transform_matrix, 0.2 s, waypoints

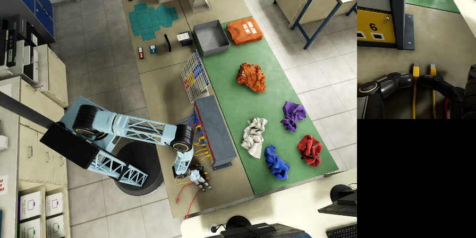R 192 -661 9, 36 -61 -71, -77 -62 14, 11, tips 0 -19 157, 30 120 162, 0 15 160, -30 121 160. Camera -26 -639 1659, 30 22 -93, 48 -88 -5
matrix: 0.524 -0.773 0.358 0.192 -0.494 -0.618 -0.611 -0.661 0.694 0.143 -0.706 0.009; gripper: 0.011; thumb: 0.000 -0.019 0.157; index: 0.030 0.120 0.162; middle: 0.000 0.015 0.160; ring: -0.030 0.121 0.160

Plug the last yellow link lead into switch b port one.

matrix: 0.525 -0.773 0.357 0.192 -0.492 -0.618 -0.613 -0.662 0.694 0.146 -0.705 0.009; gripper: 0.004; thumb: 0.000 -0.017 0.157; index: 0.030 0.124 0.158; middle: 0.000 0.010 0.160; ring: -0.030 0.125 0.156
